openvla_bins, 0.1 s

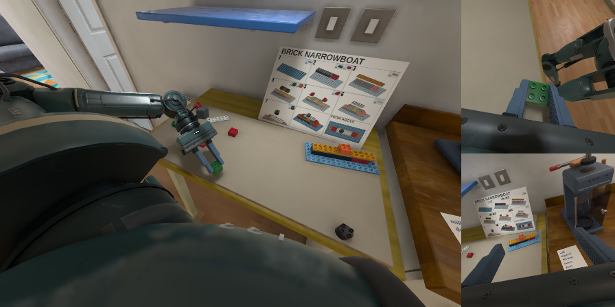R 415 39 11, 32 -38 87, 93 30 -21, 110. L -47 35 458, 55 83 9, -71 52 -48, 30. Base. Head 41 47. Camera 423, 0 -68 -73

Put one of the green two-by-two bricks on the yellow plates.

128 128 128 128 128 128 255 144 121 126 128 124 124 0 128 128 128 128 128
